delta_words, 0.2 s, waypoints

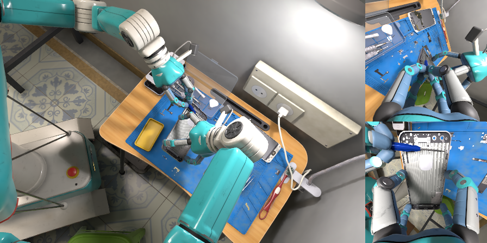R 37 655 207, -50 82 28, 15 40 -91, 96, tips 0 -55 124, 53 0 124, 0 54 123, -56 0 124. L 39 624 301, 53 70 -48, 74 -66 -14, 3, tips 0 8 122, 8 0 123, 0 -8 123, -9 0 123. Base. Camera 785, 4 93 36, 100 -5 0

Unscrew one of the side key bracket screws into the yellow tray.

R right 0 tipaway 0 close 15t500516500i473500497m500471497r529500498 L near 1 tipnear 17 ccw 21 tipleft 14 close 3t500490494i483503490m500516490r518503490 B500500500
